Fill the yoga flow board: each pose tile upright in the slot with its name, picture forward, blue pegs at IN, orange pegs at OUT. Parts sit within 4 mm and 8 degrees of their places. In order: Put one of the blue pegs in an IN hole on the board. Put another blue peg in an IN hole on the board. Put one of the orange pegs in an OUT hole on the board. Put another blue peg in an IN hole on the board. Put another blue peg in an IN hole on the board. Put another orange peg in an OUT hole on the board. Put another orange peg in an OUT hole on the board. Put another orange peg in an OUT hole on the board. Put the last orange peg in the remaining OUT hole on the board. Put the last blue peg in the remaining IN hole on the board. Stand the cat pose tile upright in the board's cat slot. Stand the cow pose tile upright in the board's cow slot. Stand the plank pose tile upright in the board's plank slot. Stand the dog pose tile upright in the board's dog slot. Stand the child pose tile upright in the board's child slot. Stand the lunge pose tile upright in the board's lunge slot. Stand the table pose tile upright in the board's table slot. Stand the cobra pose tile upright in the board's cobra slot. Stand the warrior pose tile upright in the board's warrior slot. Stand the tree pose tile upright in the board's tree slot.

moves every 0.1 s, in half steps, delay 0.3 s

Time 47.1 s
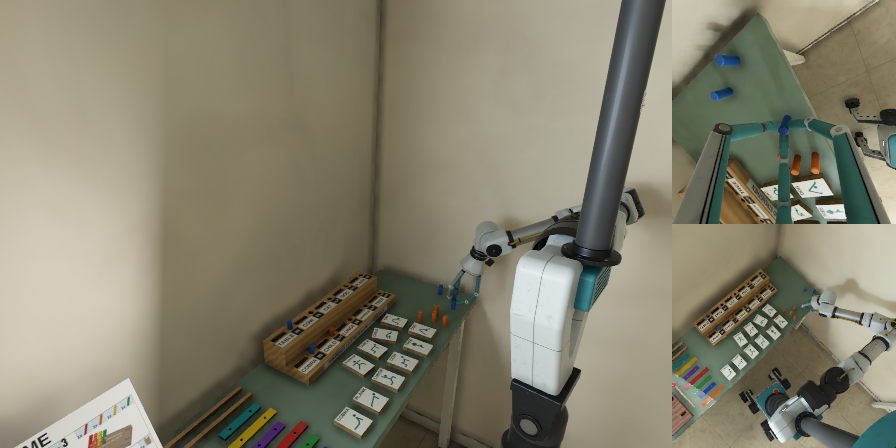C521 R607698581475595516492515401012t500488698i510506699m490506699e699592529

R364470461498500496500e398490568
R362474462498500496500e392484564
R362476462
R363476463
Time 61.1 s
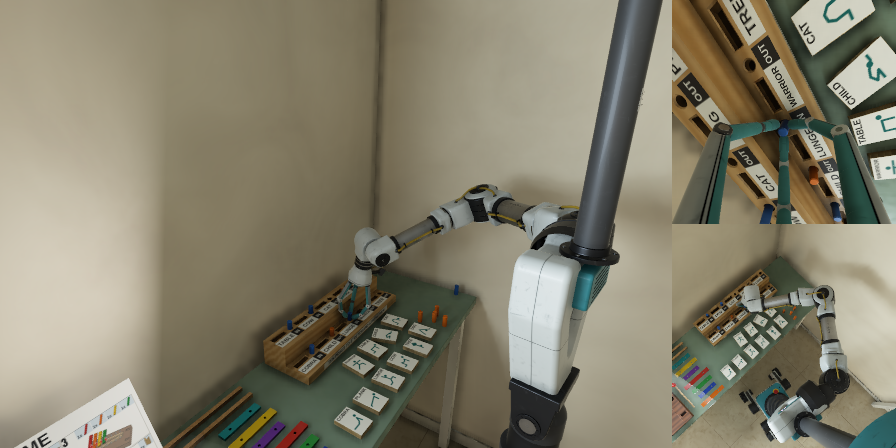C521 R513701559481598511493510401018t500485699i512507700m485508699e613597550

R554412502504500503500
R583426505
R608460509502500504500
R620490511502500504500
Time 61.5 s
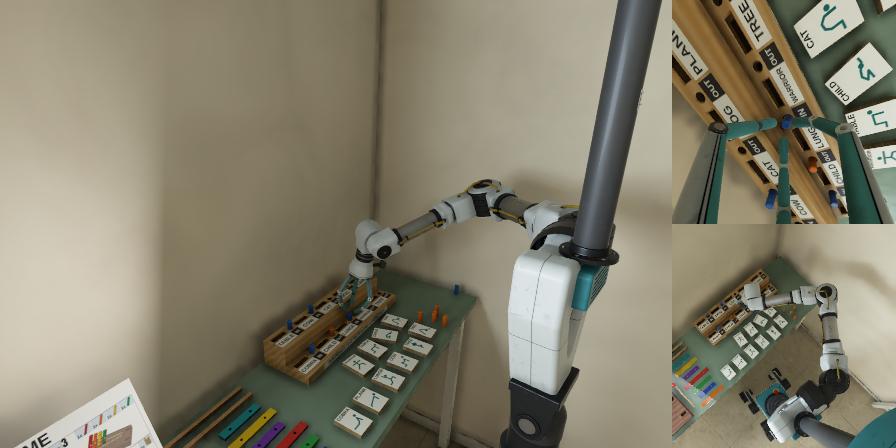C521 R515690559481597512493511401027t500480699i517510700m483510700e619590551

R627516510
R627528510501500502500e623512491
R627532510504500503500e624510484
R627534510
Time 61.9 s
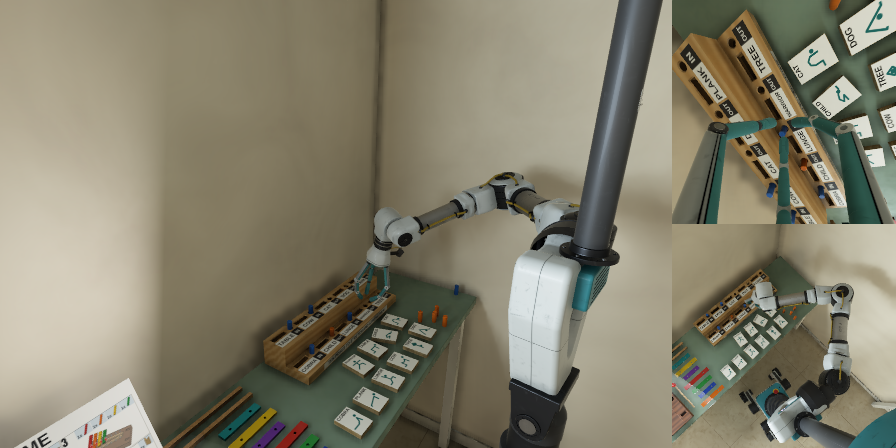C521 R532684561479597514493513401027t500480699i517510700m483510700e639589553

R627534510504500503500
R625534511
R615530510502502504500
R600526507
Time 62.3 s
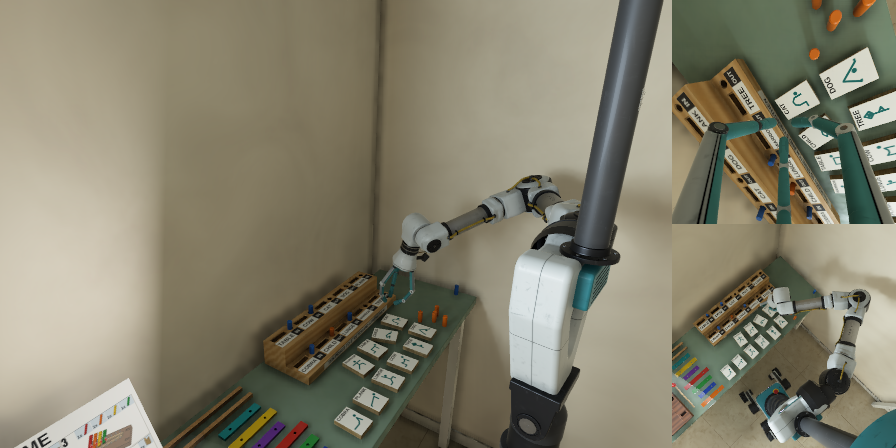C521 R556690564477596516492514401027t500480699i517510700m483510700e659591550

R574518505
R549512502
R525504500
hold
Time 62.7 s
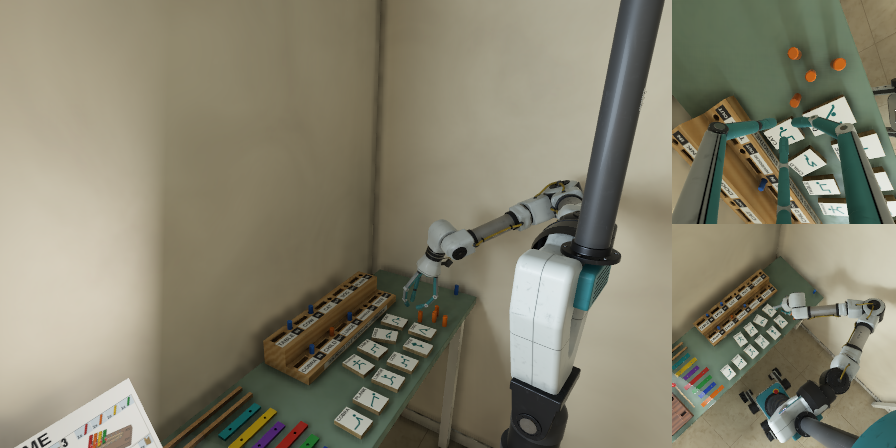C521 R572695566476596517491515401027t500480699i517510700m483510700e676593544

hold
R501498497
hold
hold
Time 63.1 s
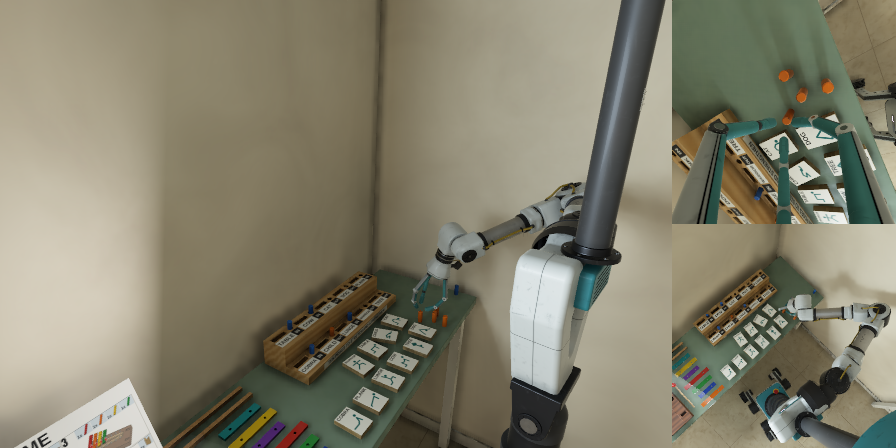C521 R576696566476596517491515401027t500480699i517510700m483510700e679593542

R499512498501498502500
R498524501
R498534501
R498534501t500503500i497498500m503499500
R497530499t500505500i495497500m505497500
R499522498m505497500
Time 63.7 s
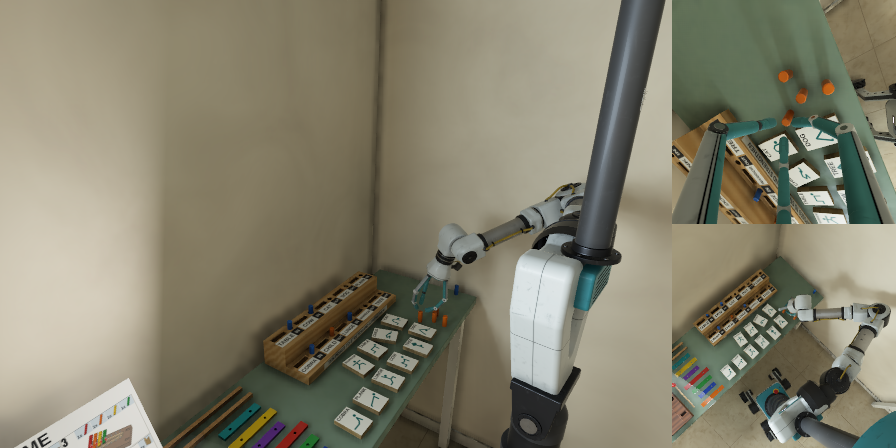C521 R576699566475595517492515401027t500480699i517510700m483510700e678594542

Rt500505500i495497500m505497500
R501504497t500505500i495497500m505497500
Rt500501500i499500500m501500500
Rt500503498i495497497m506496497
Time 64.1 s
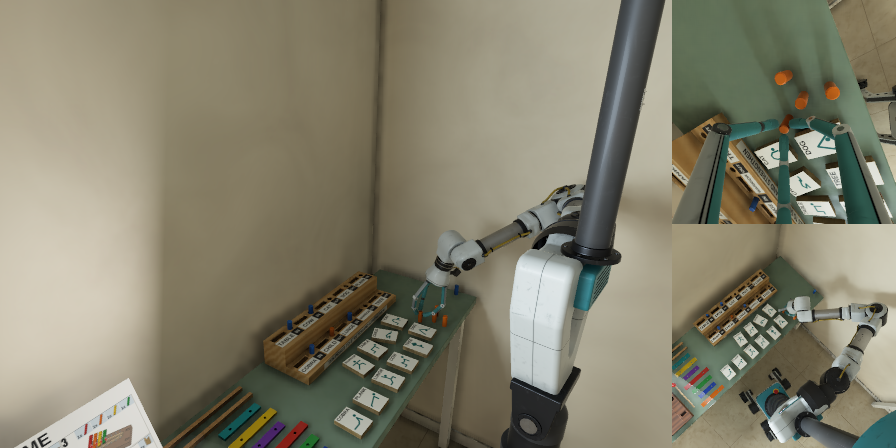C521 R576704567475595517492515401016t500485699i512507700m488507700e676595543

Rt500508497i489494495m512493495
Rt500511496i486492494m515492493
R496488497m514492494
R492474498
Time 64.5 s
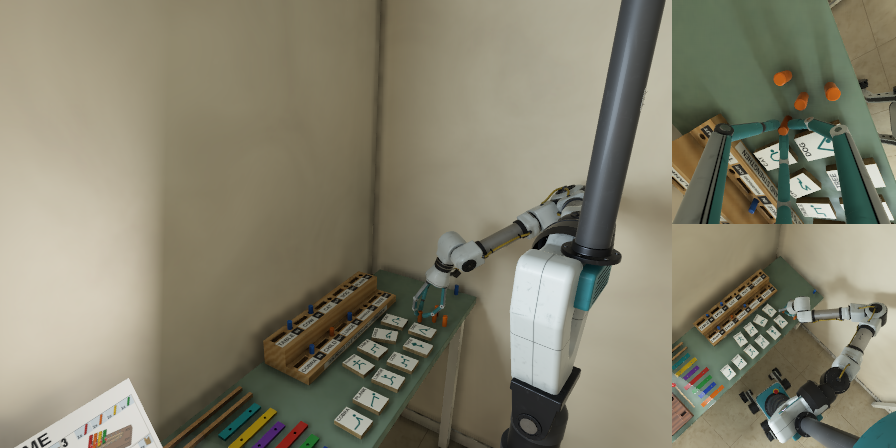C521 R576704567475595517492515401013t500487699i511506699m489506700e676596543

R472456499
R447444499499500498500
R417438502498500496500e430480530
R395442503497500495500e404476537
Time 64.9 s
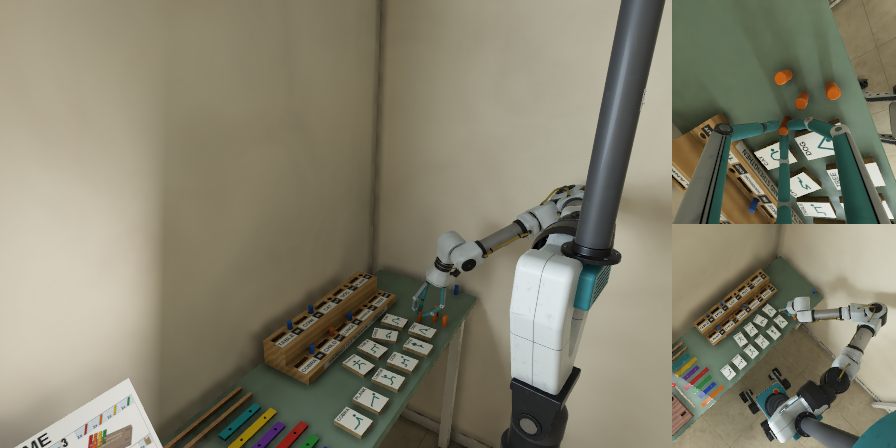C521 R575702567475595517492515401011t500488699i510506699m490506699e676595543

R381448504
R374454503497500495500
R371456502
R369458503498500496500
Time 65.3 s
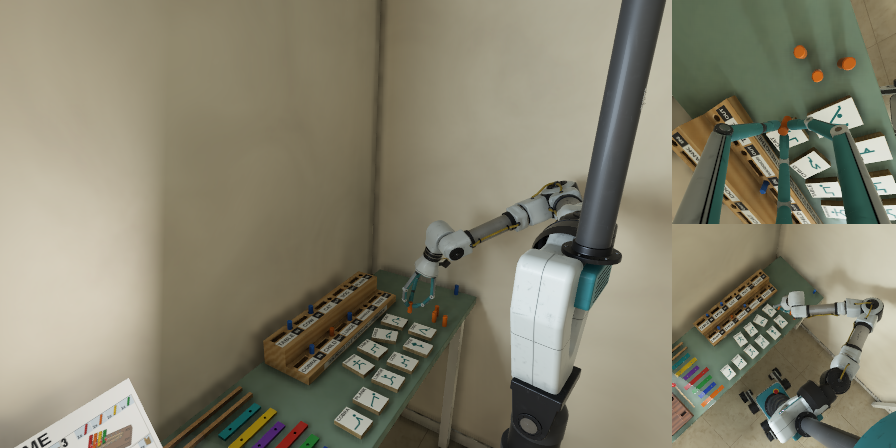C521 R562693568476596515492514401011t500488699i510506699m490506699e662592549

R371458502498500496500
R371458502e370480505
R371458502498502496500
R371458502
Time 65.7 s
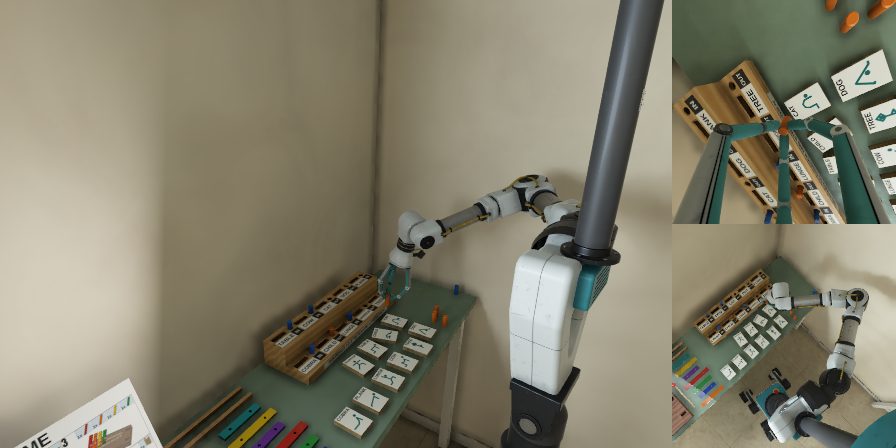C521 R541687569479597514493513401011t500488699i510506699m490506699e641589552

R369460503500500496500
R371466502
R377476501498500496500i486494495m513490495
R391494501
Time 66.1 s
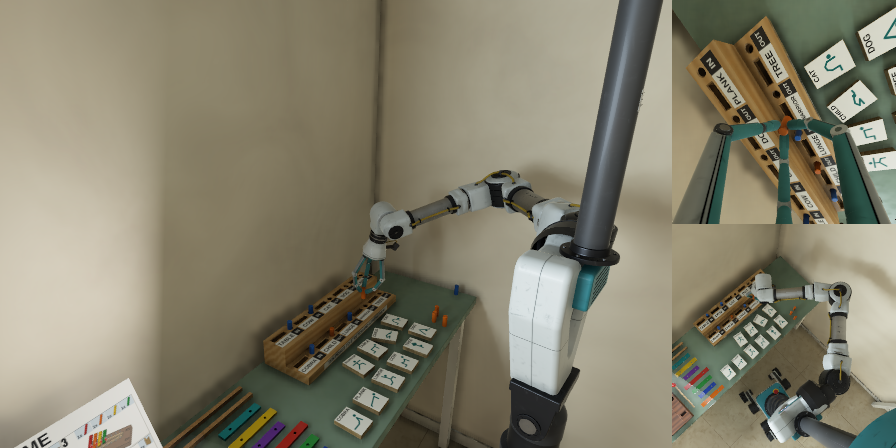C521 R519680570481597513492511401011t500488699i510506699m490506699e619586551

R418508500499500498500e404512466
R449520498e436516476
R477518499i488493495m514491494
R493512499500500500500
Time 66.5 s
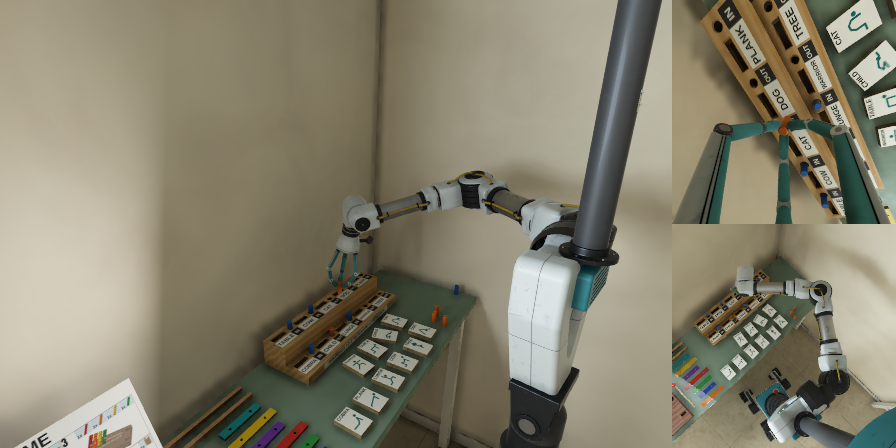C521 R500678570483598511493510401011t500488699i510506699m489506699e599587546

hold
hold
hold
R502502495504500503500
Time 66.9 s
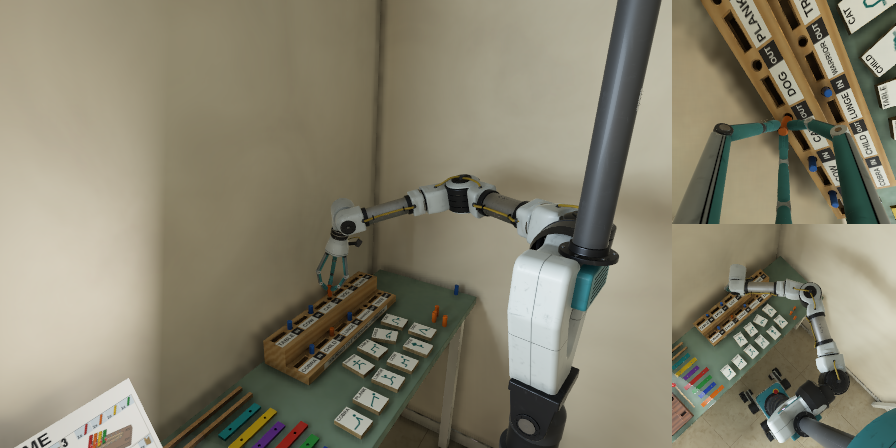C521 R495681571484598511493510401011t500488699i510506699m489506699e595589544

R502508495505500504500
R502516495
R501522497
R501524497
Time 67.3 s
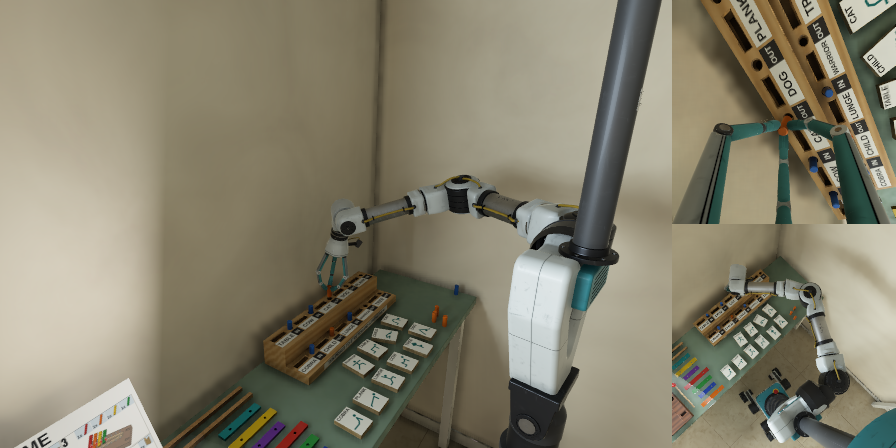C521 R495682571483598512493511401011t500488699i510506699m489506699e596589544

R500524496
hold
R501506497
hold
